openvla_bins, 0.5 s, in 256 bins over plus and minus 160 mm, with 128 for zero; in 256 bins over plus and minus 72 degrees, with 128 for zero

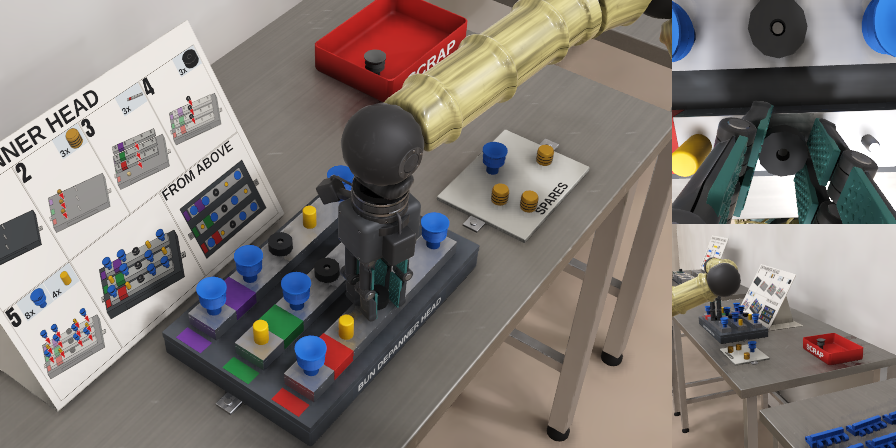R 48 80 1257, 0 71 70, 83 -39 40, 28. Base. Camera 1871, 0 -71 -70

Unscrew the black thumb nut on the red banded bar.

128 128 128 127 61 61 38 128 128 128
